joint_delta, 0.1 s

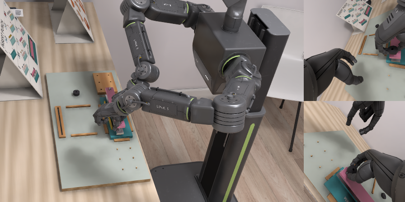R joints 106 2 -116 104 59 -64 101, 465 102 114, 0 -1 -100, 97 25 0, 20, tips 12 23 104, 20 56 105, 5 56 105, -9 35 47, -18 35 43. L joints 116 56 -123 107 96 -39 8, 537 200 173, 0 0 -100, -76 65 0, 42, tips 12 -12 104, 20 -67 105, 5 -67 105, -9 -34 55, -18 -32 50. Torso joints 689. Base. Camera 827 1305 1208, -29 -73 -62, -96 26 14

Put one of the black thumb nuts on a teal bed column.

R500500500502499499502485t502517495i499490497m500493497r500500500l501499501 L500500500500500500500501t500500500i500501500m500501500r500500500l500500500
